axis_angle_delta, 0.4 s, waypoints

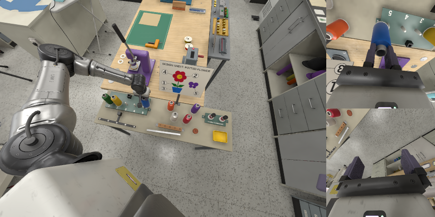R 384 -347 603, 0 0 -100, 0 -100 0, 94. L 386 356 223, 0 0 -100, -46 89 0, 26. Base. Head 39 69. Camera 203 35 894, 28 23 -93, 63 -77 0

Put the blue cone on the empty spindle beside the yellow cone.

right position: 0.0 0.0 0.0
left position: -7.9 14.2 -0.4; rotation: 0.59 0.67 0.45 0.2; gripper: 2.1
base: 0.0 0.0 0.0
